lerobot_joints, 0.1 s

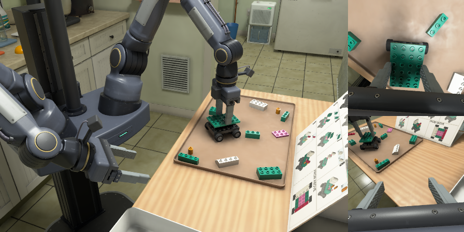R joints 31 27 23 116 53 37 -127, 467 -113 131, 33 80 -50, 92 -38 0, 87. L joints -6 24 -20 107 -16 47 62, 427 300 73, 0 0 -100, 89 -45 0, 56. Torso joints 521. Base. Camera 936 -464 609, -60 62 -51, 72 69 -1
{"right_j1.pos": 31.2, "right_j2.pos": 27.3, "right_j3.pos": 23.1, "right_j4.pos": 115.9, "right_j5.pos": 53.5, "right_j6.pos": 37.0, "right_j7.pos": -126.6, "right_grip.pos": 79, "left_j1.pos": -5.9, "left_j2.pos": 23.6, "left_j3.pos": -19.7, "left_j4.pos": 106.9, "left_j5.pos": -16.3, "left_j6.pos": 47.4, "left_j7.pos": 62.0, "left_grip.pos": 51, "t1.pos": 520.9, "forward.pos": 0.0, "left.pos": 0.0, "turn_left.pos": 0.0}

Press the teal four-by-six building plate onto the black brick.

{"right_j1.pos": 31.2, "right_j2.pos": 27.3, "right_j3.pos": 23.1, "right_j4.pos": 116.0, "right_j5.pos": 53.5, "right_j6.pos": 37.0, "right_j7.pos": -126.7, "right_grip.pos": 79, "left_j1.pos": -6.0, "left_j2.pos": 23.5, "left_j3.pos": -19.8, "left_j4.pos": 107.3, "left_j5.pos": -16.5, "left_j6.pos": 47.1, "left_j7.pos": 62.2, "left_grip.pos": 65, "t1.pos": 521.1, "forward.pos": 0.0, "left.pos": 0.0, "turn_left.pos": 0.0}
